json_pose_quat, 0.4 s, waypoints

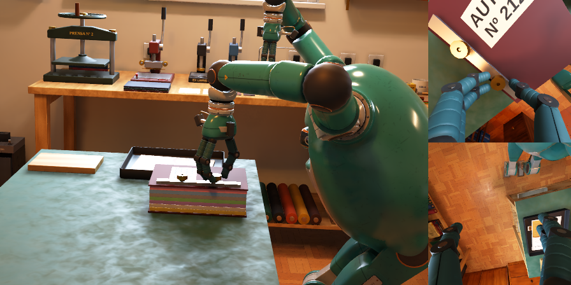R 308 -226 281, 0 0 -100, 0 100 0, 126, tips 0 -75 146, 12 74 147, -12 74 147. L 346 360 101, 1 0 -100, -61 -80 -1, 31, tips 0 24 145, 12 -24 147, -12 -23 146. Base. Camera 79 1731 538, 19 -95 -25, -98 -21 5
{"right": {"position": [0.308, -0.226, 0.281], "rotation": [0.001, -0.001, 1.000, 0.001], "gripper": 0.126, "thumb": [0.000, -0.075, 0.146], "index": [0.012, 0.074, 0.147], "middle": [-0.012, 0.074, 0.147]}, "left": {"position": [0.346, 0.360, 0.101], "rotation": [0.002, -0.948, 0.320, -0.005], "gripper": 0.031, "thumb": [0.000, 0.024, 0.145], "index": [0.012, -0.024, 0.147], "middle": [-0.012, -0.023, 0.146]}, "base": [0.000, 0.000, 0.000]}

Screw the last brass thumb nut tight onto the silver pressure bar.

{"right": {"position": [0.309, -0.226, 0.280]}, "left": {"position": [0.347, 0.359, 0.100], "rotation": [0.001, -0.994, -0.110, -0.004], "thumb": [0.000, 0.025, 0.145], "middle": [-0.012, -0.024, 0.146]}}
